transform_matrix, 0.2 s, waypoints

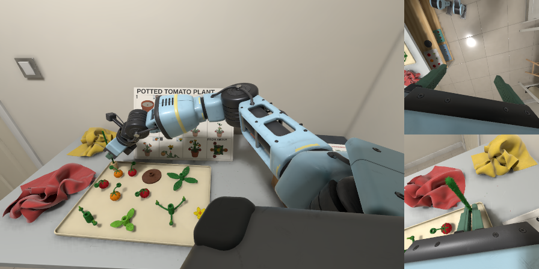R 709 -326 75, 68 21 -70, 29 -96 0, 5. L 412 339 411, 0 0 -100, 0 100 0, 110. Base. Head -60 32. Camera 175 -78 464, 42 -74 -53, -87 -50 0
right matrix: 0.673 0.292 0.680 0.709 0.207 -0.956 0.206 -0.326 0.710 0.002 -0.704 0.075; gripper: 0.005
left matrix: -1.000 0.000 0.003 0.412 0.000 1.000 0.000 0.339 -0.003 0.000 -1.000 0.411; gripper: 0.110
base: 0.000 0.000 0.000
head: -1.048 0.557

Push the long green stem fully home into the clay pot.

right matrix: 0.673 0.293 0.679 0.708 0.207 -0.956 0.207 -0.326 0.710 0.001 -0.704 0.098; gripper: 0.000
